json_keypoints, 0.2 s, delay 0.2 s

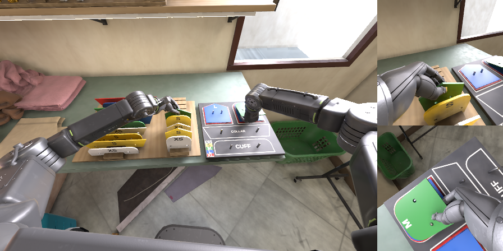R 656 -245 51, 78 10 -62, -55 -38 -74, 3, tips 15 30 105, 18 48 106, 3 43 104, -11 40 102, -24 42 93. L 573 89 123, 8 -59 -80, -99 -13 0, 0, tips 12 -34 104, 20 -44 105, 5 -44 105, -8 -34 53, -18 -33 47. Base. Head 4 51. Camera 128 6 581, 63 5 -78, 8 -100 0
{"right": {"points": [563.4, -257.9, 125.3, 662.6, -241.0, 59.0, 650.1, -249.7, 42.0], "thumb": [14.9, 30.0, 105.5], "index": [17.6, 47.6, 106.1], "middle": [2.7, 43.2, 103.9], "ring": [-10.9, 40.3, 102.3], "little": [-23.7, 41.5, 92.5]}, "left": {"points": [563.4, 159.7, 219.4, 563.3, 87.8, 122.8, 583.1, 90.5, 122.9], "thumb": [12.2, -33.9, 103.5], "index": [19.9, -44.2, 104.8], "middle": [4.7, -44.2, 105.0], "ring": [-8.4, -33.9, 52.7], "little": [-17.6, -33.3, 47.4]}, "base": [0.0, 0.0, 0.000], "head": [0.076, 0.890]}

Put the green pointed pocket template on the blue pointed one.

{"right": {"points": [565.7, -256.6, 130.1, 663.4, -238.4, 61.0, 644.6, -250.7, 38.4], "thumb": [12.6, 26.3, 104.2], "index": [17.7, 53.2, 105.4], "middle": [2.3, 50.8, 104.3], "ring": [-11.5, 50.5, 102.3], "little": [-23.4, 53.0, 92.1]}, "left": {"points": [564.6, 159.9, 272.6, 564.3, 87.9, 176.1, 584.1, 90.5, 176.1], "thumb": [18.1, -67.3, 82.0], "index": [15.7, -27.8, 96.3], "middle": [4.0, -26.4, 93.4], "ring": [-8.4, -33.8, 49.9], "little": [-17.6, -33.3, 45.2]}, "base": [0.1, -0.1, 0.000], "head": [0.078, 0.890]}
